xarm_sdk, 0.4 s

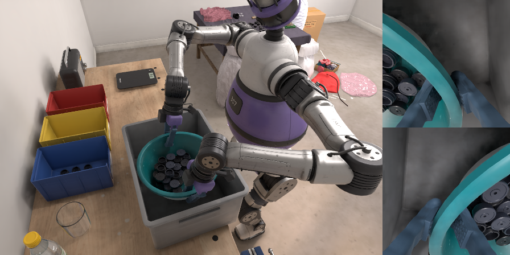R 500 174 1010, 23 16 -96, -9 99 15, 13. L 484 408 1011, 25 -13 -96, -7 99 -15, 13. Camera 589 814 1667, -19 -71 -68, -96 27 -1
right.set_servo_cartesian([500.5, 173.7, 1009.6, 171.4, 13.9, -176.9])
right.set_gripper_position(110)
left.set_servo_cartesian([483.9, 408.3, 1010.9, -170.9, 13.7, -173.5])
left.set_gripper_position(112)

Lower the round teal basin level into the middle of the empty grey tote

right.set_servo_cartesian([500.0, 173.1, 962.4, 172.8, 13.7, -177.5])
right.set_gripper_position(0)
left.set_servo_cartesian([483.6, 407.0, 962.8, -172.8, 13.9, -174.0])
left.set_gripper_position(0)
